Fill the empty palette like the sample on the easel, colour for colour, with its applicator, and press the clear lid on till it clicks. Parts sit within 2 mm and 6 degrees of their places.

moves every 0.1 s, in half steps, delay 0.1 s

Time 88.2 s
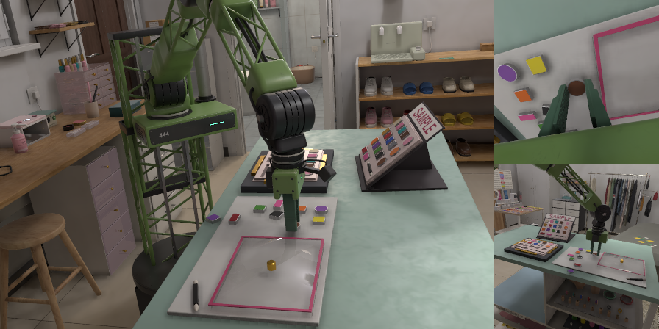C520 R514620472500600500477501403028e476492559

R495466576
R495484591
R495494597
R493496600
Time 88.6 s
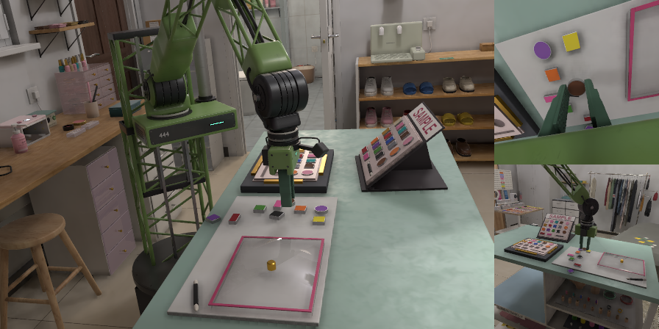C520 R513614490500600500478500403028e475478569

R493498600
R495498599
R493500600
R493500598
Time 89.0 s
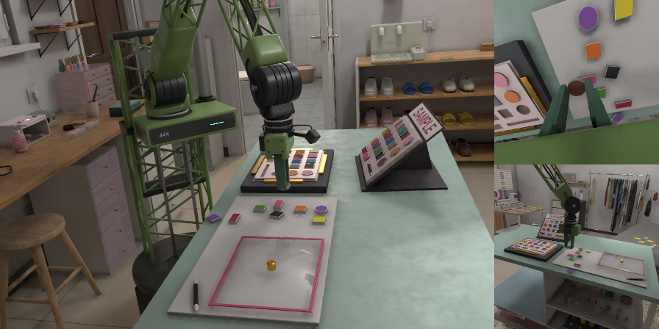C520 R512614512500600500477500403028e476466580

R493498600
R495500599
R493502593
R495504583
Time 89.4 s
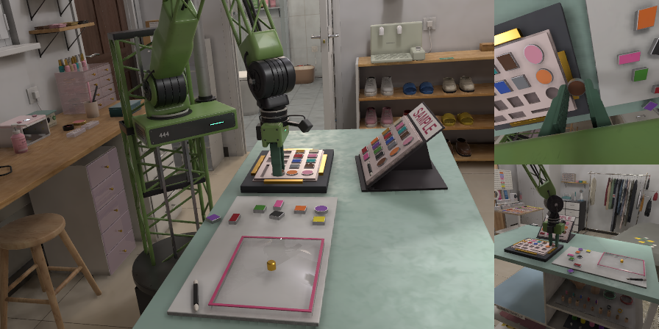C520 R511614534500600500478500403028e477457590

R496508559
R497512534
R500510515500500500500
hold
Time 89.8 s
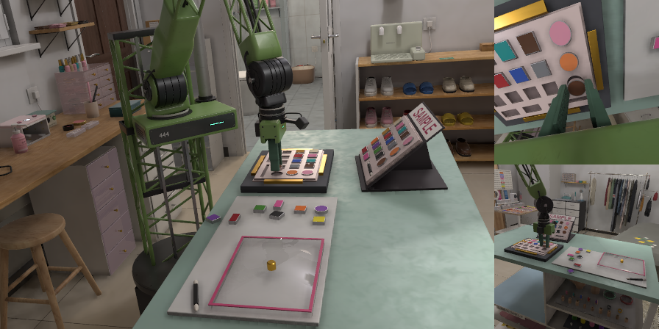C520 R510616545500600500477500403028e478453595

hold
hold
R498508501
R496516501
R498516501
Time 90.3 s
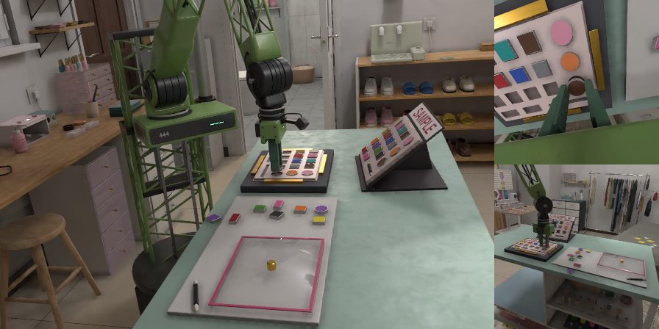C520 R510616545500600500478500403028e479453595

R500510500
R500508500
R500508500
hold
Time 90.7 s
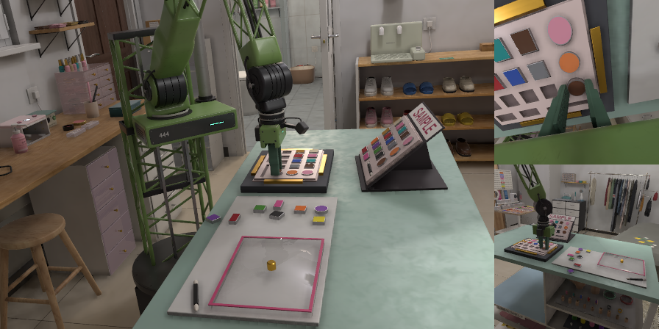C520 R510619545500600500478500403028e480455594

hold
hold
R500500500501498502510
R500500500501498502506
R500500500500500500500
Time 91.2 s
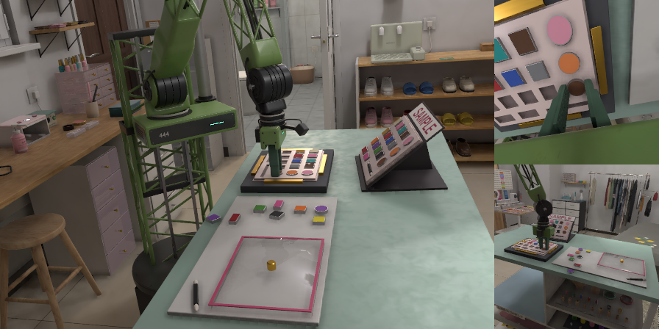C520 R510620545500600500478500402028e480455593

hold
R500496500
R500484500
R499476482500504500500
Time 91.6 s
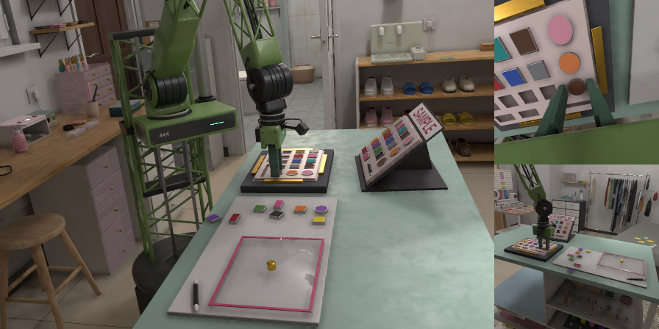C520 R510619545500600500478500402034e480455593

R496480451500510500500
R495490424500514500500
R495496410500518500500
R495498404500520500500
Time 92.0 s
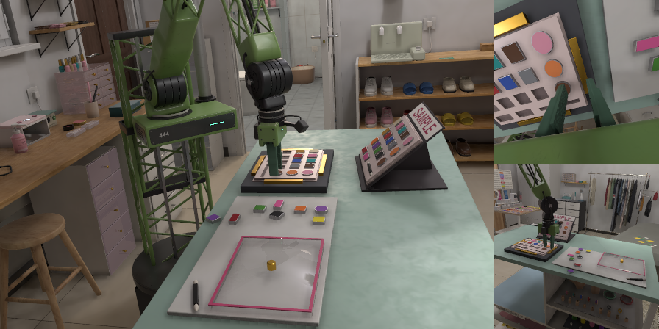C520 R509615536500600500472500404034e477456591

R497500401500518500500
R495500402500518500500
R495500402498520501500
R496502405498518499500
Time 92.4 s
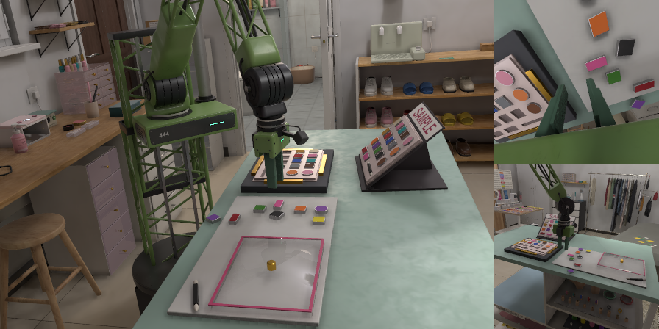C520 R508615514500600501458501409034e474464581

R498504411498516499500
R496508428498514501500
R498514455500512500500
R500512477
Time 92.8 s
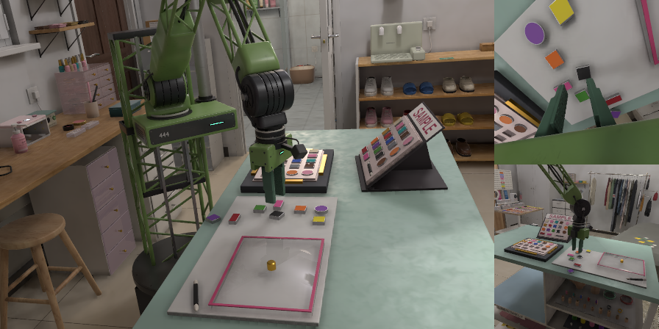C520 R507616495500600500447500415034e472473572

hold
hold
R500502500
hold
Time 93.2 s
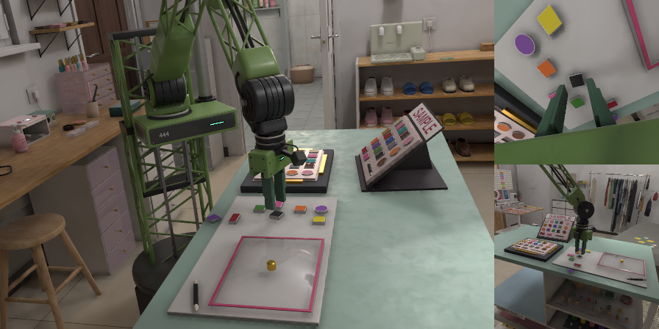C520 R507617492500600501445501417034e472475570

R500500500
hold
hold
hold
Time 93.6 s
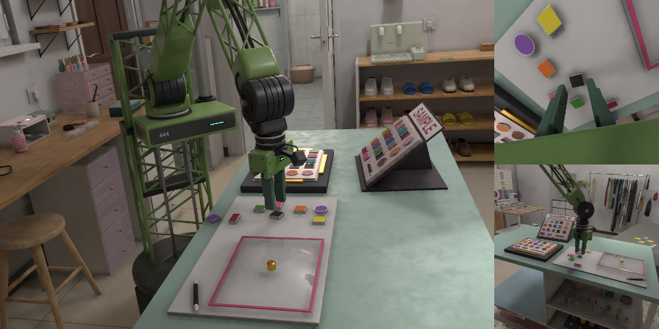C520 R507617492500600500445500417034e472475569

R500516500498500501497
R500530500
R502532499
R500522500
R500510500
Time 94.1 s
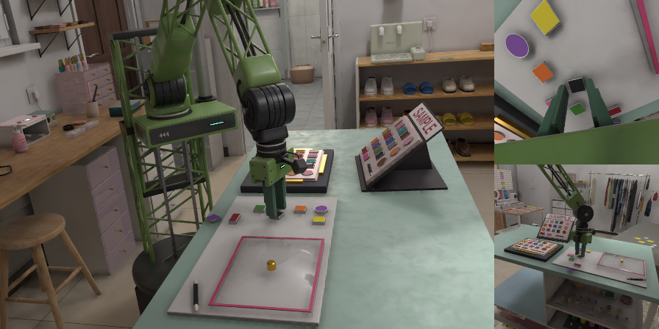C520 R507622492500600500445500417031e473478568

R500504500
hold
hold
R500500500500500500469
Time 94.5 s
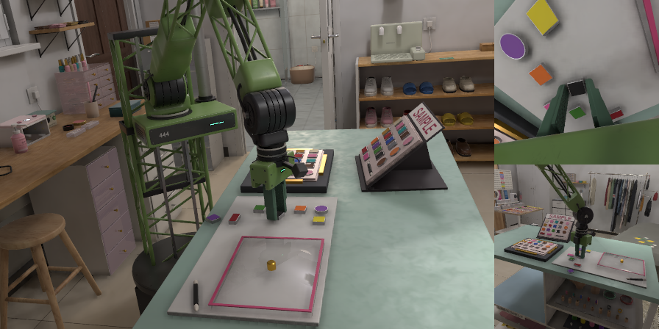C520 R507624492500600500445500417031e474479567

hold
hold
hold
hold
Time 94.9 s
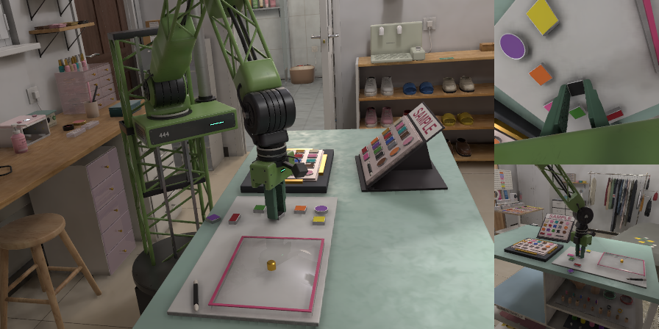C520 R507624492500600500445500417025e474479567

hold
R500496500
R500484500
R499472504
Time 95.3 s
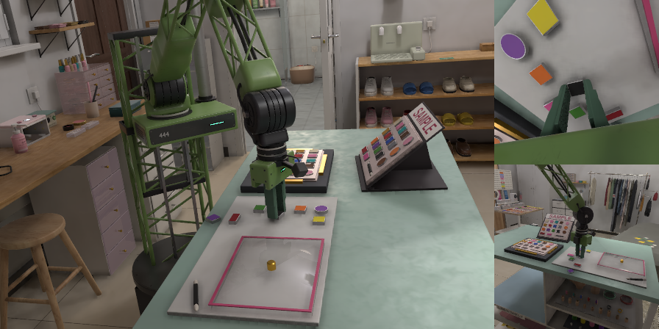C520 R507623492500600500445500417025e473479567

R501462527500496500500
R505458555500490500500
R509468581500486500500
R509484595502484499500
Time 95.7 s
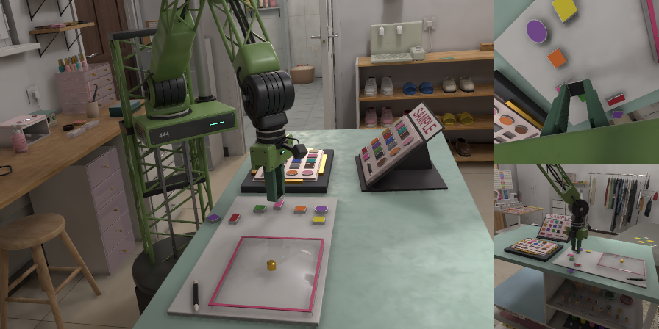C520 R508615501500600499449499414025e473471573

R508496600502484499500
R508498602502484501500
R508498602501484502500
R508500602500484500500
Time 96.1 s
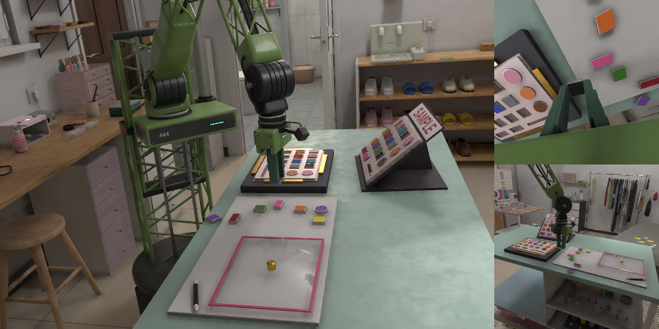C520 R510614523500600500460500408025e475461584

R508500602502486499500
R510500601502486499500
R509500597502486499500
R506502588502486501500
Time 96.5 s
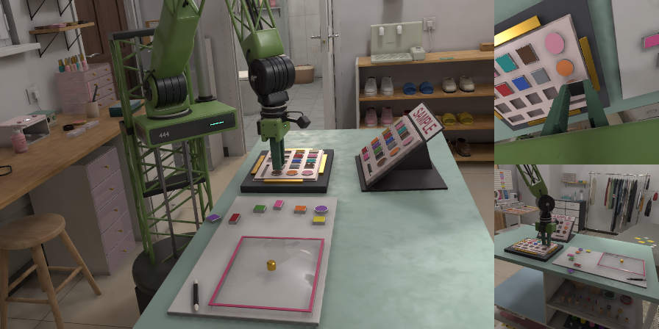C520 R512614545500600499471500404025e479453595

R505510561502490501500
R504514534500494500500
R500510515500496500500
hold
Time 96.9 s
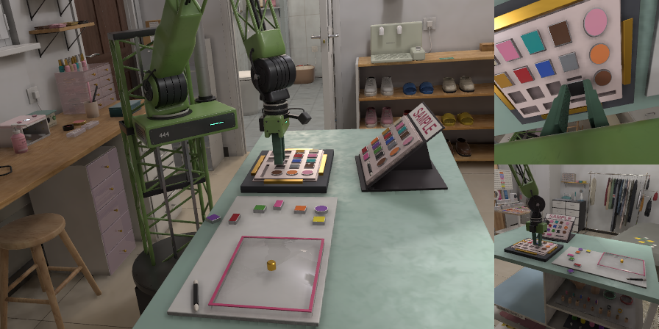C520 R513616557500600500477500403025e482450601

hold
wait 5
R500502500
hold
hold
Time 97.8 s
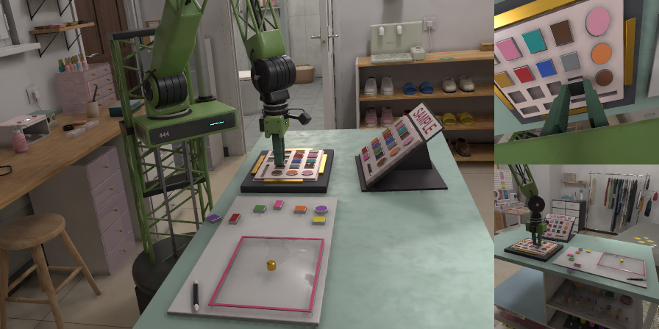C520 R513616557500600500478500403025e482451601

hold
R500506500
R500510500
R500512500
R498510501
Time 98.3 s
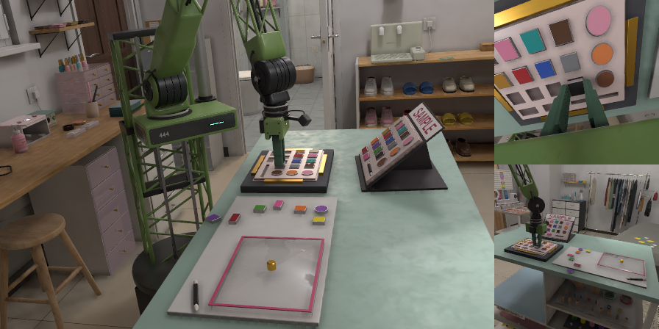C520 R513618557500600500478500403025e483451600

R498510501
R500508500
hold
hold
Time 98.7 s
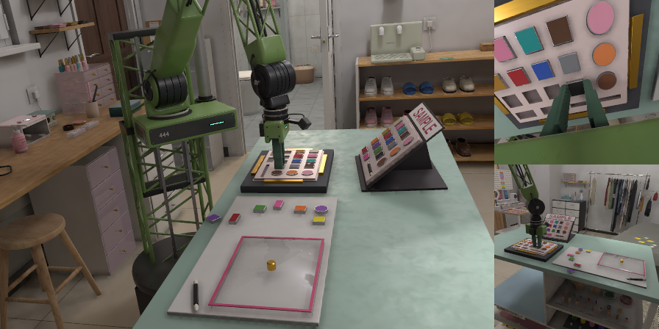C520 R513620557500600500478500403025e483453599

hold
R500500500500500500510
R500500500500500500505
hold
hold
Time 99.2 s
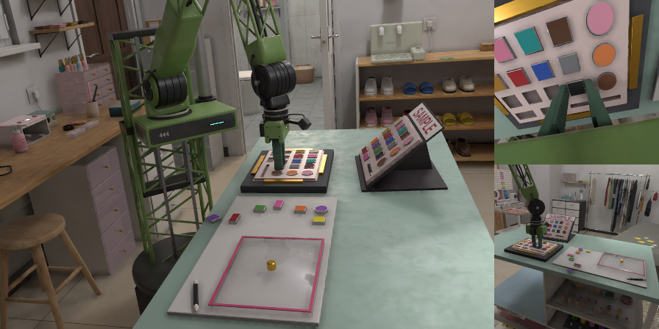C520 R513619557500600500478500403030e483453599

R500494500
R500482500
R495476483
R486482450500502500500
